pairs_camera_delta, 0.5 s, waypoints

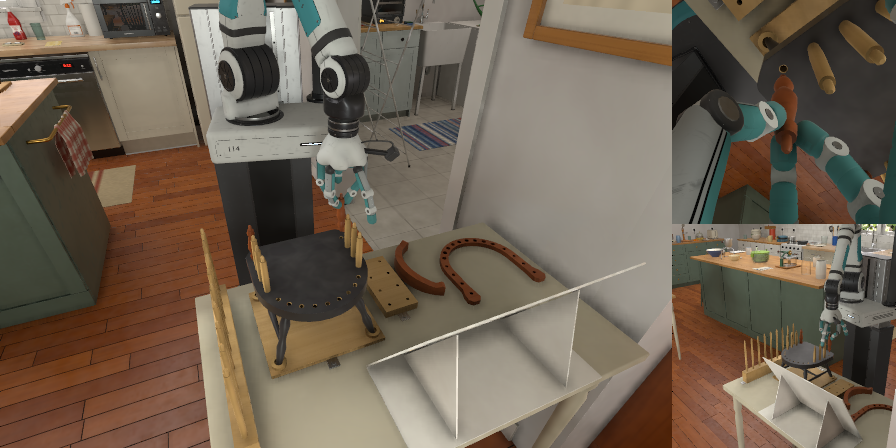R 11 -53 787, -2 82 57, -93 20 -31, 9, tips 0 -12 145, 89 -29 145, 8 11 146, -8 10 146, -90 -29 145. Base. Camera 662, 0 -82 -58

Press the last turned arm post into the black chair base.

position x=+1 y=+17 z=+12 rotation rx=-0.6 ry=-0.2 rz=+0.3 grip=-1 thumb thumb_x=+0 thumb_y=+25 thumb_z=-19 index index_x=+0 index_y=+0 index_z=+0 middle middle_x=-15 middle_y=-20 middle_z=-17 ring ring_x=+17 ring_y=-19 ring_z=-18 little little_x=-1 little_y=-1 little_z=+0
